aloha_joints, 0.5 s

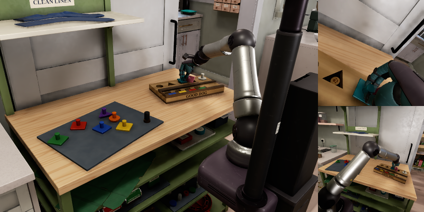R joints 41 46 13 66 22 27 -32, 687 -323 66, 18 8 -98, 94 -29 15, 6, tips 15 37 123, 24 61 125, 6 55 125, -10 43 56, -22 42 51. Torso joints 600. Base. Camera -322 758 625, 67 -59 -45, -66 -75 2
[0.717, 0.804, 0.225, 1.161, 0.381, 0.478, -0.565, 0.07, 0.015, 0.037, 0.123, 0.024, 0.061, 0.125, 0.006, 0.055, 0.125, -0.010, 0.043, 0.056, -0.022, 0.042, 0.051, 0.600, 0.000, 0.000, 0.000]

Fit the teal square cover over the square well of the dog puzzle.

[0.607, 0.823, 0.098, 1.092, 0.295, 0.557, -0.458, 0.00, 0.017, 0.043, 0.121, 0.022, 0.053, 0.123, 0.006, 0.055, 0.125, -0.011, 0.044, 0.056, -0.021, 0.042, 0.052, 0.600, 0.000, 0.000, 0.000]
